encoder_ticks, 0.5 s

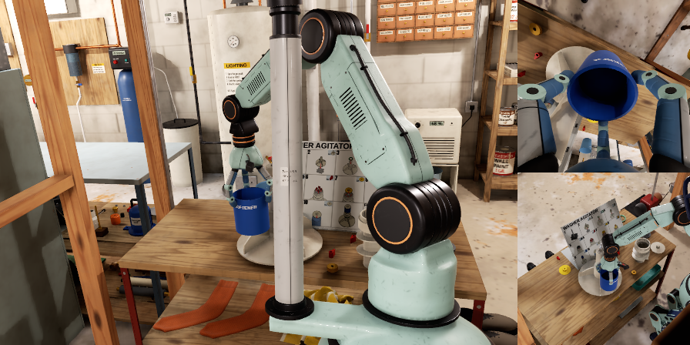R joints -52 26 93 -9 55 -27, 308 407 938, -1 -1 -100, 11 99 -1, 91, tips 0 -55 147, 46 25 147, -46 25 147. Torso joints 223. Base. Camera -769 55 1409, 90 27 -33, 26 -96 -7
1455,2348,3109,1941,2679,1744,91,0,-55,147,46,25,147,-46,25,147,223,0,0,2048

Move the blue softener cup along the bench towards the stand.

1402,2602,2781,1947,2754,1783,76,0,-34,145,15,9,140,-16,10,140,223,0,0,2048
